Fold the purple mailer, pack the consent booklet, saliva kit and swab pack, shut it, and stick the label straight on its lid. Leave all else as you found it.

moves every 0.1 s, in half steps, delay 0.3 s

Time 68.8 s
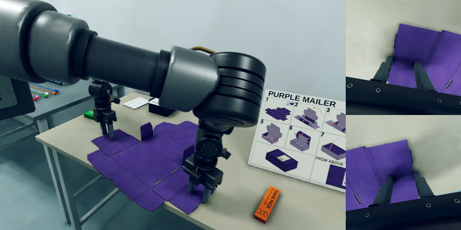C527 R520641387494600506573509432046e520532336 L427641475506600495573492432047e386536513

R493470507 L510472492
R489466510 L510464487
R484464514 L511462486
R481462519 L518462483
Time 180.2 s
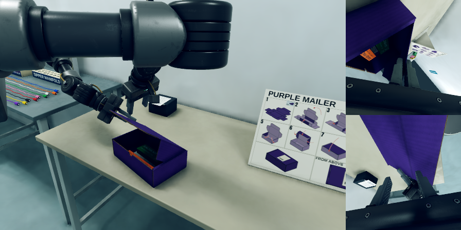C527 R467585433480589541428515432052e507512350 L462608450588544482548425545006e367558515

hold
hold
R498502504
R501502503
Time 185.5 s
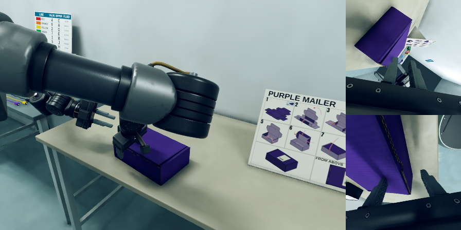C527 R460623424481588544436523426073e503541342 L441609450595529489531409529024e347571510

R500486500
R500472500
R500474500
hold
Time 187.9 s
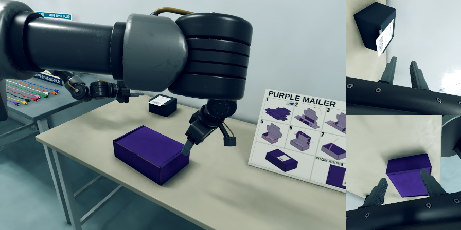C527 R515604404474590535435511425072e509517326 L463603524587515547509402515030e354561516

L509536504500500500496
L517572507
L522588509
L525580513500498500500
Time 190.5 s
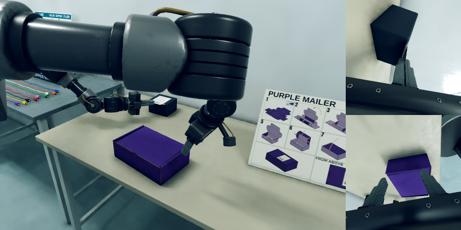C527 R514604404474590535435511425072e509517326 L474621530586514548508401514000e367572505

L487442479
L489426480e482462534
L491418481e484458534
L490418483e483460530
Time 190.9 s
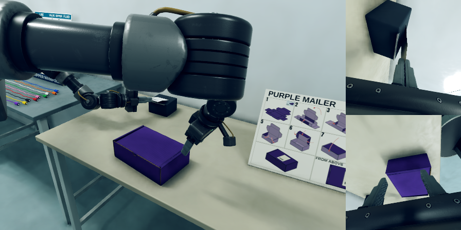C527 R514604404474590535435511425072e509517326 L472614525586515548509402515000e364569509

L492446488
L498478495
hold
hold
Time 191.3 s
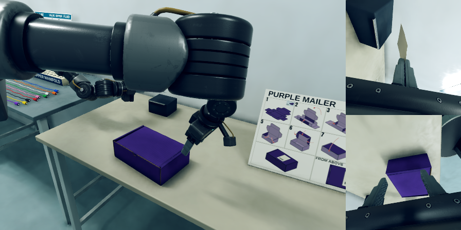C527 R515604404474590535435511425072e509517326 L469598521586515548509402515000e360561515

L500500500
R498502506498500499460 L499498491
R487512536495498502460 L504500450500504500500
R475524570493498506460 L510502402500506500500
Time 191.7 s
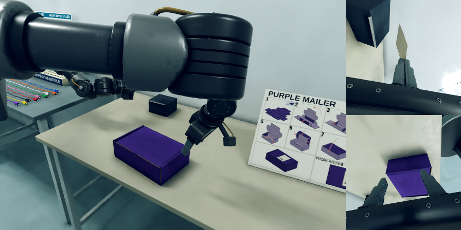C527 R515604404474590535435511425072e509517326 L469597521586515548509402515000e359560516

R471530592492498508460 L513502380500506500500e542546457
R471528590491500507460 L513502374500506500500e550550447
R482518555494500504472 L513500374500506500500
R492506520 L512500371501506498500e530572422
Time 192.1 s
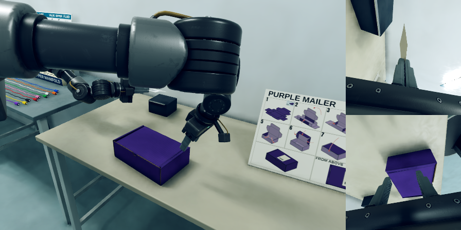C527 R511607413471590532436506424047e509519335 L470597508587515546510402515000e361563513

L511498368501506498500e509590400
L511500368501506498500e492598382
L512500373500506500500e493588376
L513502375500506500500e496574373
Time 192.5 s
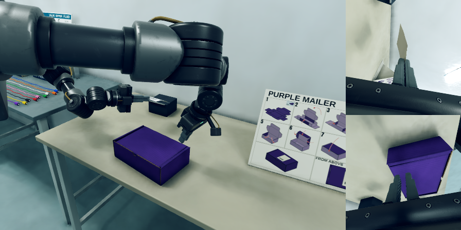C527 R508610423469591528436502423012e506522350 L473598482590515542510402514000e370575501

L513500375501506498500e499560372
L511500373501508498500e505546377
L510500370501508498500e503536378
L511500379500506500500e507522388
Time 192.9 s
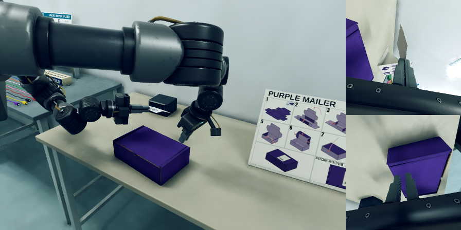C527 R508610423469591529436502423012e506522350 L476598456591516538511402514000e369593476

L508500423500504500500
hold
L498502499
hold
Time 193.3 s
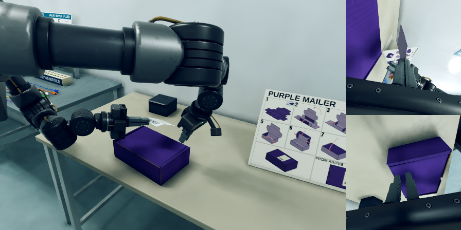C527 R508610423469591529436502423012e506522350 L478598431593515534511402513000e370600451

hold
hold
hold
R501500498
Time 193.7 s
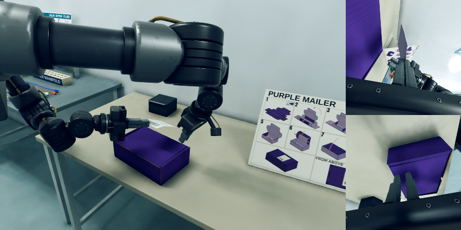C527 R508610423469591529436502423012e506522350 L478598430593515533511402513000e371600448

hold
L500500500
hold
hold
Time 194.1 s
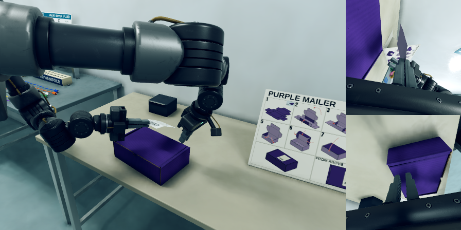C527 R508610422469591529436502423012e506522350 L478598430593515533511401513000e371600448

L494526489
R494500504 L487554479
R469502522 L484566476500498500500
R440504545 L484560481
R424506557e489508541 L485556483
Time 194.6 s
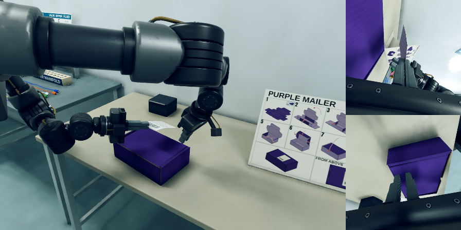C527 R508610422469591529436502423012e506522350 L478601428593515533511402513000e370601448

R423508561 L488552486
R430516555 L492542492
R438522546 L497534497
R463516526 L498520499
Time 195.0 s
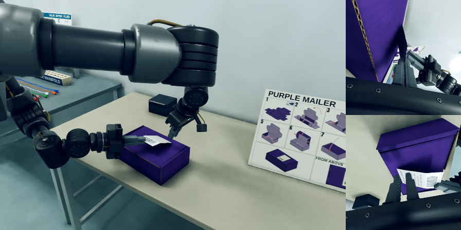C527 R497611431469591529436502423012e505523355 L475614424593515534511401513000e366602443

R485506509
R500502500
hold
hold
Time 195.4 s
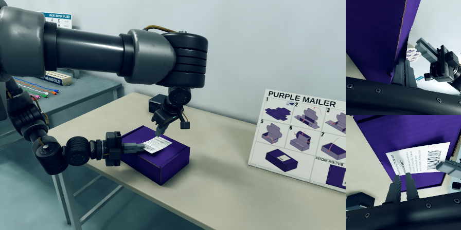C527 R487615439469591529436502423012e501527362 L474619424593515534511401513000e365603441

hold
hold
R500500500 L500498500
hold
hold
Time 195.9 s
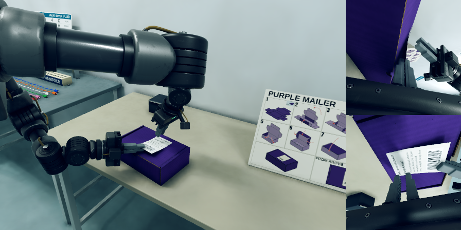C527 R487615439469591529436502423012e501527362 L474619424593515534511402513000e365603441

hold
R499516502
R497530503
R497532503
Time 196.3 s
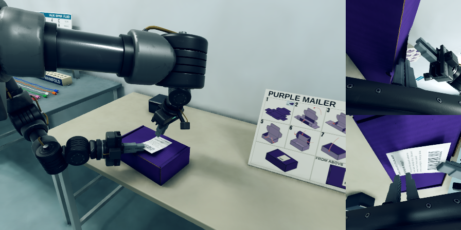C527 R487615439469591529436502423012e501527362 L474619424593515534511402513000e365603441

R499524502
R500520500
R500516500
R500514500
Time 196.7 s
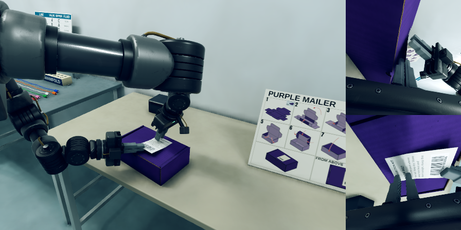C527 R486620440469591529436502423012e500530364 L474619424593515534511402513000e365603441

L500500500500500500516
hold
hold
hold
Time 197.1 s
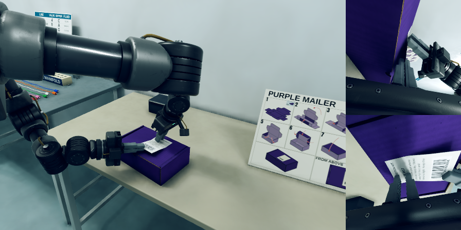C527 R486621440469591529436502423012e500531364 L474619424593515534511401513000e365603441

L498506499
L494506498
L489504495499500502505
L469498487e481506503
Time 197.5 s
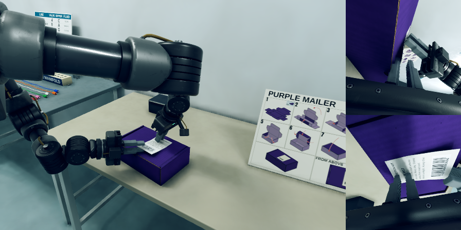C527 R486621440469591529436503423012e500532364 L474618424593514534511401513015e365602441

L447494480e457512493
L437490478e440514482
R500510500 L438482483498500499520e432512476
R500498500 L436468502e422508489
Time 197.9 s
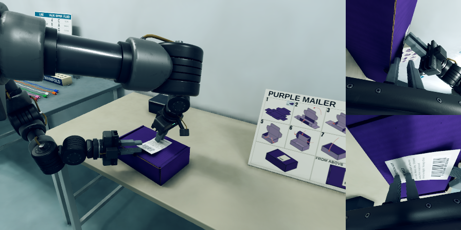C527 R486621440469590529436503423012e500532364 L470617422593514534511401513018e364603441

R495488496 L432454524500500500500e418506505
R477486473 L426444537
R458492450 L422442537e421498519
R464506457 L422442537e415494512
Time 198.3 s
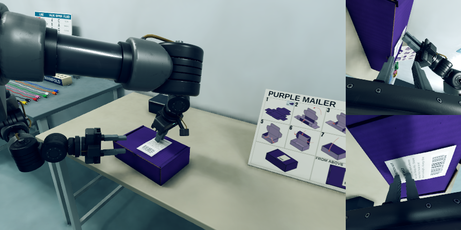C527 R486621439469591529436502423012e500532364 L457613420593515533511402514040e350605438

R484514480 L428446533
R498518499 L455464525
R501518503 L484486513
hold
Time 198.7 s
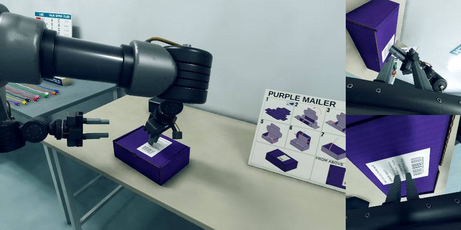C527 R480620432469591529436503423012e503532356 L441601428593516533512402513040e333605441

hold
R500498500
R496486494
R477484473e511486474
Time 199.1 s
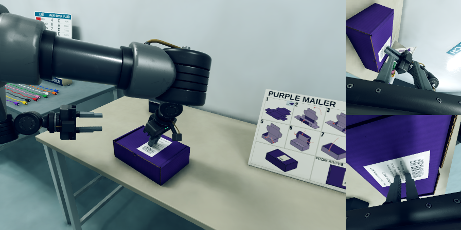C527 R480621432469591529436503423011e502533356 L437598430593515533511402513040e328604443

R458492450
R464506457
R484516480
R498518499
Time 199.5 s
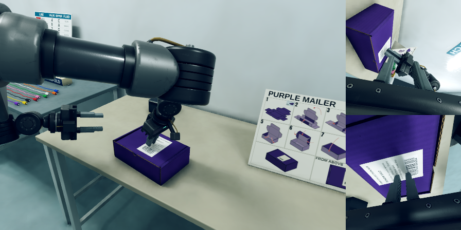C527 R477620429469591529436502423012e503532354 L438598430593515533511402514040e328605443

R501518503
hold
hold
hold
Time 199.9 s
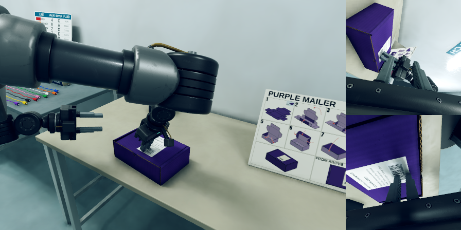C527 R474622425469591529436502423011e504533349 L438598430593515533511402513040e328604443

hold
hold
hold
R512466486497500501529
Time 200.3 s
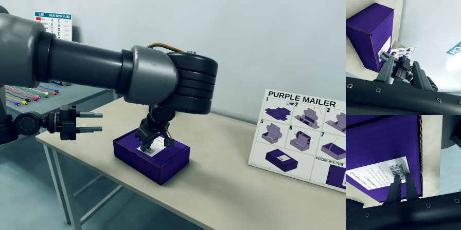C527 R474622425469590529436503423011e504533349 L437598430593515533511402513040e328604443

R526424468
R552410443
R567430417500498500500e520440411
R581442404e515446402
R584448403e506448403
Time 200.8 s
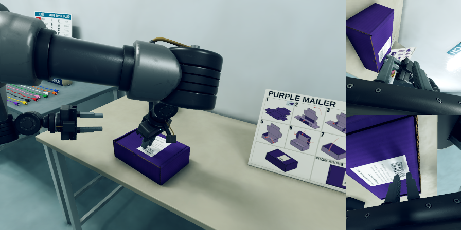C527 R477615422469591528436502423021e506529346 L438598430593515533511402514040e328604443

R583450404
R576452410
R545470443
R516488476
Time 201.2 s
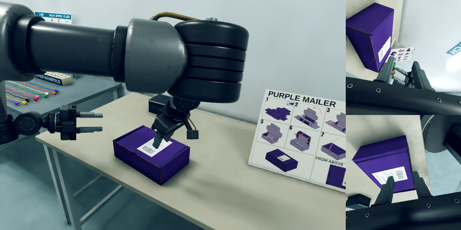C527 R492602404469591528436502423040e509518327 L438598430593515533511402513040e328605443

hold
hold
hold
hold
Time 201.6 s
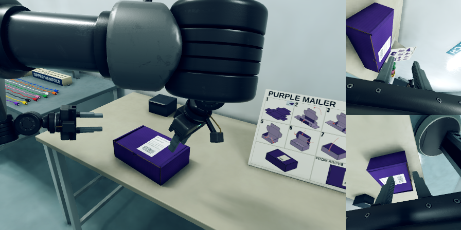C527 R502595392468591528436502423040e508512315 L438598430593515533511402513040e328604443

hold
hold
hold
hold
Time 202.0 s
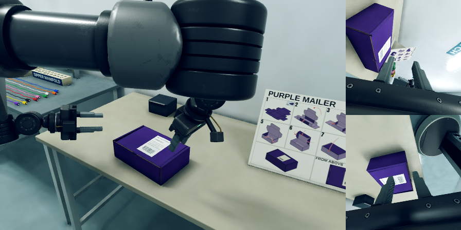C527 R502596392468591528436502423040e508512316 L438598430593515533511402513040e328604443

hold
hold
hold
hold
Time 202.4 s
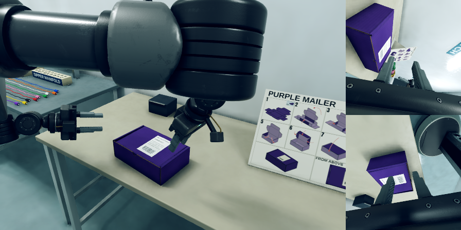C527 R502596392468591528436502423040e508512316 L438598430593515533511402513040e328604443

hold
hold
hold
hold
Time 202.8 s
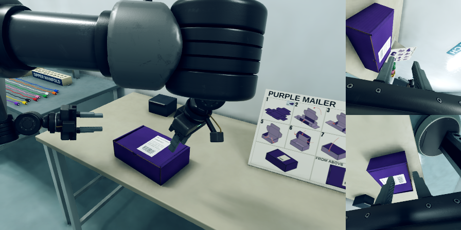C527 R502596392468591528436502423040e508512316 L438598430593515533511402513040e328604443

hold
hold
hold
hold
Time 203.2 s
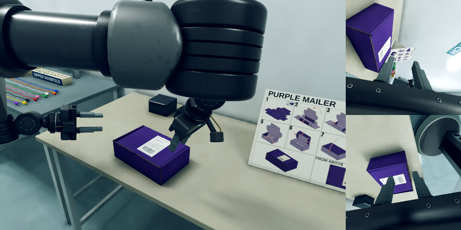C527 R502596392468591528436502423040e508512316 L438598430593515533511402513040e328604443

done
